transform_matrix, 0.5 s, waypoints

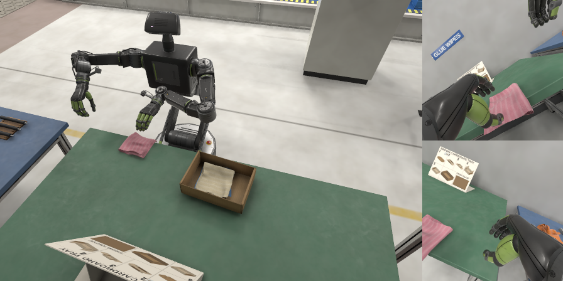R 524 -222 156, 20 31 -93, 98 1 21, 38, tips 15 20 124, 21 74 125, 4 73 125, -12 74 122, -28 75 109. L 464 16 56, 65 -7 -75, -76 1 -66, 56, tips 15 -11 124, 21 -83 125, 4 -83 126, -12 -82 122, -27 -85 109. Base. Camera 1288 680 1014, -64 -22 -73, -31 95 -2
right matrix: -0.072 0.977 0.199 0.524 0.949 0.006 0.314 -0.222 0.306 0.211 -0.928 0.156; gripper: 0.038; thumb: 0.015 0.020 0.124; index: 0.021 0.074 0.125; middle: 0.004 0.073 0.125; ring: -0.012 0.074 0.122; little: -0.028 0.075 0.109
left matrix: -0.050 -0.755 0.653 0.464 -0.998 0.006 -0.069 0.016 0.049 -0.655 -0.754 0.056; gripper: 0.056; thumb: 0.015 -0.011 0.124; index: 0.021 -0.083 0.125; middle: 0.004 -0.083 0.126; ring: -0.012 -0.082 0.122; little: -0.027 -0.085 0.109
base: 0.000 0.000 0.000

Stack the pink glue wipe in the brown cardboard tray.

right ring: -0.012 0.073 0.122
left matrix: -0.067 -0.463 0.884 0.437 -0.997 0.004 -0.074 0.017 0.030 -0.887 -0.462 0.039; gripper: 0.057; thumb: 0.015 -0.012 0.124; index: 0.021 -0.082 0.125; middle: 0.003 -0.083 0.126
